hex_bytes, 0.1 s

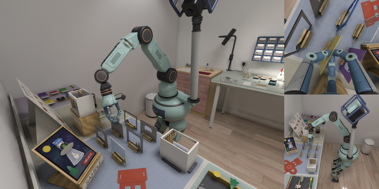R -159 439 651, 26 92 -30, -71 -3 -70, 3, tips 0 -11 147, 8 5 147, -7 5 148. Base. Camera 534, -1 40 92, 100 3 0

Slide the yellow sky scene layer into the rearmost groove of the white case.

8268037A7800800800FFF8008357DD7C47D87D38397DB7D9800800800
